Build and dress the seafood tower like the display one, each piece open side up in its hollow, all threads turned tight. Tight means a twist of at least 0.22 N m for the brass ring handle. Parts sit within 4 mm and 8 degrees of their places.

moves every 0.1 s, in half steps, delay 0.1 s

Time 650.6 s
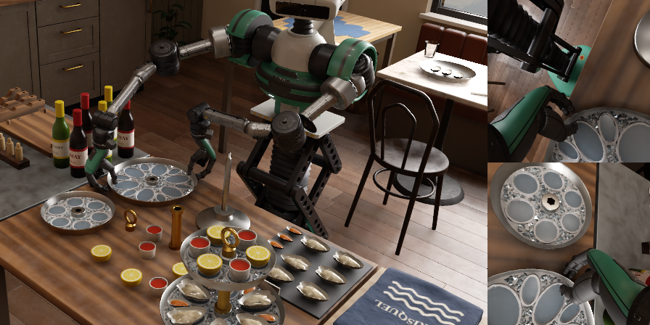C528 R414759683546587520420550466020t515529625i524564626m506564625r490540566l479539559e448673753 L482759712454587481420450466020t515471625i524436626m506436625r490460566l479461560e553695675

Ri500494500 Li500506500m500504500
Rt500505500i500494500m500495500 Lt500495500i500506500m500505500
Rt500505500i500494500m500495500 Lt500495500i500506500m500505500
Rt500505500i500494500m500495500 Lt500495500i500506500m500505500
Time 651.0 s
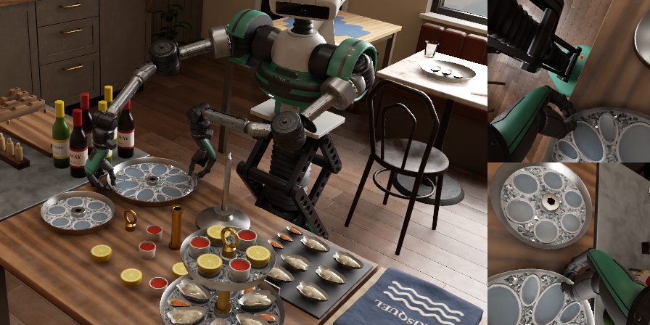C528 R414759683546587520420550466005t515537625i524556626m507557625r490540566l479539559e448673753 L482759712454587481420450466005t515463625i524444626m506442625r490460566l479461560e553695675

Rt500505500i500498500m500495500 Lt500495500i500506500m500505500
Rt500505500m499500500 Lt500495500i500501499m500505500
Rt500505498i499495498m499497498r500500499 Lt500496499i499505498m500501499
Rt501511495i498491497m499494497r500500497l500501498 Lt501489496i498508497m499504497r500500498l500499498
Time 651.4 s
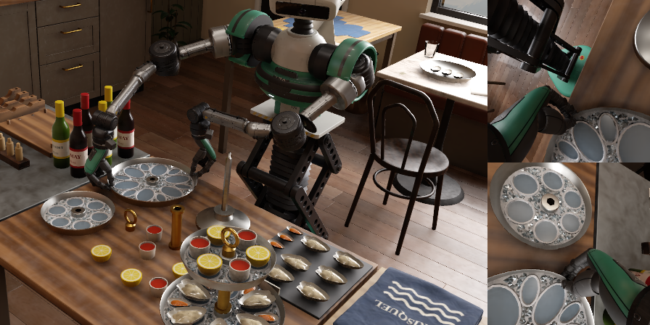C528 R414759683546587520420550466000t515540625i524555626m506556626r490540566l479539559e448673753 L482759712454587481420450466000t515460625i524446626m507446626r490460566l479461560e553695675

Rt502517492i497487495m500490495l501500497 Lt502482492i497511496m499507495r500500497l501500497
Rr500500497l501500497 Lr500500497l501500497
Rt502517493r500500497l501500497 Lt502484493r500500497l501500497
Rr500500497 Lr500500497
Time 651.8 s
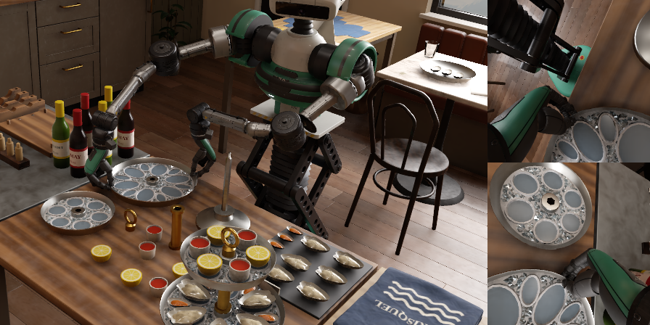C528 R414759683546587520420550466000t515542624i524554626m507554625r490540563l479539556e448673753 L482759712454587481420450466000t515459624i524447626m506446624r490460563l479461557e553695675

Rr500500497l500500498 Lr500500497l500500498
Rr500500497l500500498 L500496500m500506497r500500497l500500498
hold
Rr500501498l500501498 Lt502484494r500499497l500499498
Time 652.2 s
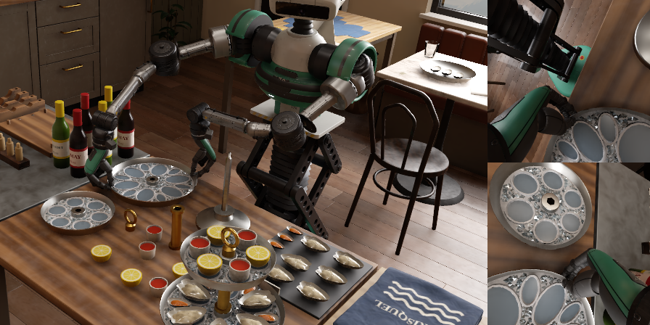C528 R414759683546587520420550466000t515542624i524554626m507554625r490540559l479539553e448673753 L482759712454587481420450466000t515459624i524447626m507446624r490460560l479461554e553695675

Lt502482493i497512495m499508496l500499498
hold
Rr499501499l500501499 Lt502482492r499499499l500499499
R502488500 L502486500l500499499
